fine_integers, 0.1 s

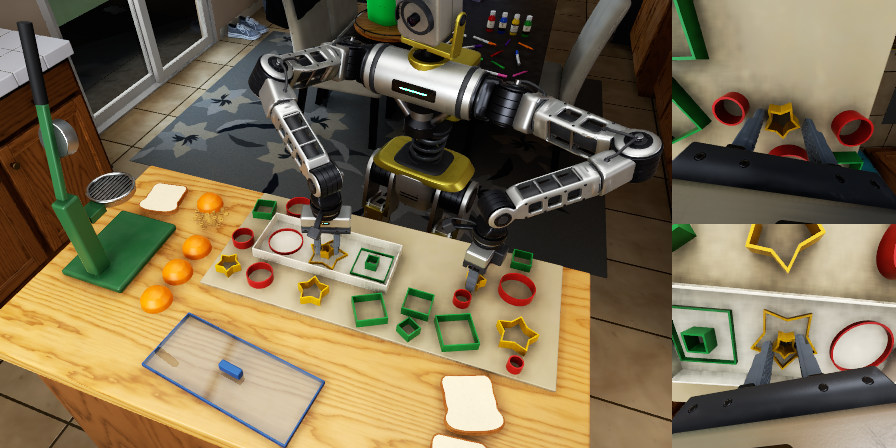R 468 -23 975, -1 0 -100, 50 -87 -1, 31. L 356 310 970, 0 0 -100, -100 5 0, 53. Base. Camera 1139 438 1843, -60 -39 -69, -54 84 -1
46781,-2312,97513,-30308,-8112,103,3103,35553,30961,97035,21619,-22777,-35,5304,0,0,0

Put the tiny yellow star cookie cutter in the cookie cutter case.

46780,-2313,97513,-30298,-8104,93,4103,35551,30961,97035,21620,-22787,-17,3204,-5,-1,0
